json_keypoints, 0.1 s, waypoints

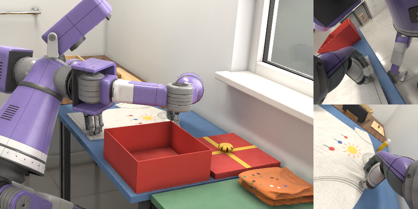R 521 -314 16, 0 0 -100, 64 77 0, 39, tips 15 18 124, 21 73 125, 4 72 125, -12 71 122. L 212 -102 16, 0 -1 -100, 56 83 0, 39, tips 15 -19 124, 21 -73 125, 4 -73 125, -12 -71 122. Base. Camera -1298 -1192 753, 84 44 -32, 48 -87 6
{"right": {"points": [521.3, -314.8, 135.8, 502.3, -337.2, 15.7, 540.1, -291.8, 15.8], "thumb": [15.1, 18.5, 124.4], "index": [20.9, 72.7, 125.4], "middle": [4.1, 72.3, 124.8], "ring": [-12.4, 71.3, 121.7]}, "left": {"points": [211.6, -101.6, 135.7, 228.2, -78.0, 15.6, 195.1, -126.5, 15.9], "thumb": [14.9, -19.1, 124.2], "index": [20.8, -72.6, 125.3], "middle": [3.9, -73.0, 124.8], "ring": [-12.4, -71.0, 121.7]}, "base": [0.0, 0.0, 0.000]}

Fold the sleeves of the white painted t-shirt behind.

{"right": {"points": [521.4, -315.1, 132.9, 503.8, -335.4, 13.0, 537.9, -294.5, 12.9], "thumb": [15.1, 21.9, 124.4], "index": [21.0, 68.8, 125.4], "middle": [4.1, 69.5, 124.8], "ring": [-12.4, 67.7, 121.7]}, "left": {"points": [211.9, -101.8, 133.8, 227.1, -79.9, 13.8, 197.0, -123.8, 13.8], "thumb": [14.9, -22.4, 124.2], "index": [20.8, -68.8, 125.3], "middle": [3.9, -70.1, 124.8], "ring": [-12.4, -67.4, 121.7]}, "base": [0.1, 0.1, 0.000]}
